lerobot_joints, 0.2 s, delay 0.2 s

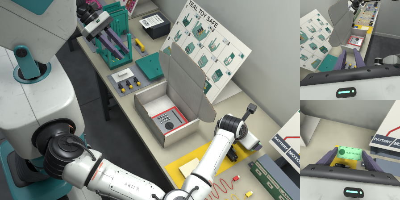R joints 63 53 -62 82 -121 59 26, 669 -358 848, 60 3 -80, 6 -100 0, 99. L joints 32 54 -9 133 -89 78 -7, 409 133 1012, 36 -70 -61, -89 -46 0, 30. Torso joints 301. Base. Camera 57 -634 1770, 33 53 -78, 85 -52 1
{"right_j1.pos": 63.3, "right_j2.pos": 52.6, "right_j3.pos": -62.4, "right_j4.pos": 82.0, "right_j5.pos": -121.5, "right_j6.pos": 59.4, "right_j7.pos": 25.6, "right_grip.pos": 77, "left_j1.pos": 32.0, "left_j2.pos": 54.0, "left_j3.pos": -9.1, "left_j4.pos": 133.2, "left_j5.pos": -89.1, "left_j6.pos": 78.3, "left_j7.pos": -6.5, "left_grip.pos": 24, "t1.pos": 300.9, "forward.pos": 0.0, "left.pos": 0.0, "turn_left.pos": 0.0}

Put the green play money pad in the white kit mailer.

{"right_j1.pos": 65.9, "right_j2.pos": 54.3, "right_j3.pos": -61.0, "right_j4.pos": 84.9, "right_j5.pos": -119.7, "right_j6.pos": 63.6, "right_j7.pos": 25.5, "right_grip.pos": 69, "left_j1.pos": 32.0, "left_j2.pos": 54.0, "left_j3.pos": -9.1, "left_j4.pos": 133.3, "left_j5.pos": -89.1, "left_j6.pos": 78.3, "left_j7.pos": -6.5, "left_grip.pos": 24, "t1.pos": 300.9, "forward.pos": -0.1, "left.pos": 0.0, "turn_left.pos": 0.0}
